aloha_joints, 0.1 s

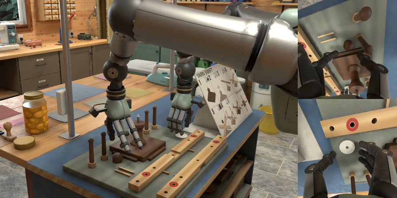R joints 107 50 -126 118 -65 -1 79, 449 -271 68, 1 0 -100, 25 97 0, 56, tips 0 -38 145, 23 36 147, 0 36 147, -23 36 147. L joints 104 4 -119 77 -65 20 -47, 582 17 108, -1 0 -100, 87 -50 0, 46, tips 0 33 145, 23 -102 130, 0 -30 147, -23 -102 130. Torso joints 810. Base. Camera 126 819 548, 38 -87 -31, -92 -40 2
[1.816, 0.075, -2.082, 1.337, -1.140, 0.351, -0.818, 0.36, 0.000, 0.033, 0.145, 0.023, -0.102, 0.130, 0.000, -0.030, 0.147, -0.023, -0.102, 0.130, 1.872, 0.875, -2.196, 2.066, -1.136, -0.025, 1.384, 0.44, 0.000, -0.038, 0.145, 0.023, 0.036, 0.147, 0.000, 0.036, 0.147, -0.023, 0.036, 0.147, 0.810, 0.000, 0.000, 0.000]

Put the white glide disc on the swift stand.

[1.765, 0.067, -2.104, 1.317, -1.105, 0.315, -0.820, 0.36, 0.000, 0.033, 0.145, 0.023, -0.102, 0.130, 0.000, -0.031, 0.146, -0.023, -0.102, 0.130, 1.811, 0.882, -2.159, 2.047, -1.142, -0.058, 1.367, 0.44, 0.000, -0.037, 0.145, 0.023, 0.036, 0.147, 0.000, 0.036, 0.147, -0.023, 0.036, 0.147, 0.811, 0.000, 0.000, 0.000]
